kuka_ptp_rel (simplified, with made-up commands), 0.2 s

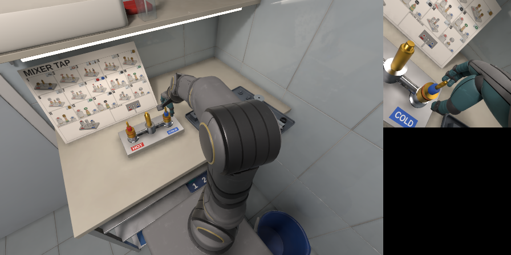R joints -31 -2 -49 120 19 25 -27, 473 -94 102, 3 2 -100, 100 -9 3, 42, tips 12 12 105, 20 67 106, 5 67 105. Torso joints 464. Base. Head -34 50. Camera 3 115 592, 53 -36 -76, -56 -83 0

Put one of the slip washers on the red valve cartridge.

PTP_REL {A1 2.24, A2 1.48, A3 -1.00, A4 -1.70, A5 -3.62, A6 0.33, A7 6.77}
GRIP(42.2)
